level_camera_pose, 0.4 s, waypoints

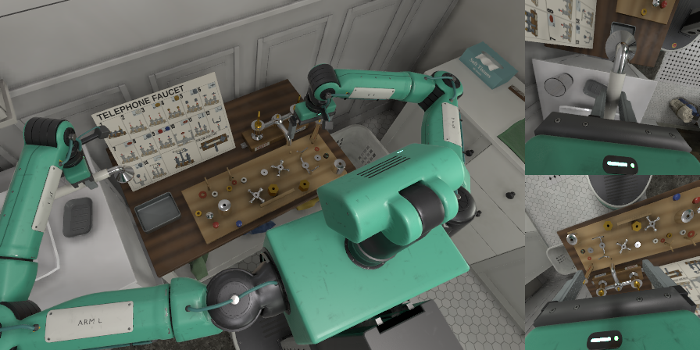R 200 834 605, 0 100 0, -93 0 -38, 110. L -405 798 388, 0 100 0, 49 0 -87, 23. Base. Camera 1141, 6 88 46, 100 -7 0
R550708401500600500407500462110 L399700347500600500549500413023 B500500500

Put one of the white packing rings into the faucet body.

R542718399500600500410500455070 L399699347500600500549500413000
